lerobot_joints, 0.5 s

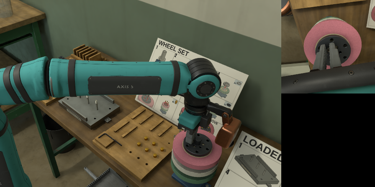R joints 58 -1 96 0 85 42, 373 -495 1011, 0 0 -100, 99 -17 0, 9. Base. Camera -211 -608 1644, 70 34 -62, 44 -90 0
{"j1.pos": 57.9, "j2.pos": -1.3, "j3.pos": 95.8, "j4.pos": 0.3, "j5.pos": 85.3, "j6.pos": 41.9, "grip.pos": 8, "forward.pos": 0.0, "left.pos": 0.0, "turn_left.pos": 0.0}

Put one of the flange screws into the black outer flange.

{"j1.pos": 58.0, "j2.pos": -1.3, "j3.pos": 96.0, "j4.pos": 0.2, "j5.pos": 85.2, "j6.pos": 24.3, "grip.pos": 22, "forward.pos": 0.1, "left.pos": 0.2, "turn_left.pos": 0.0}
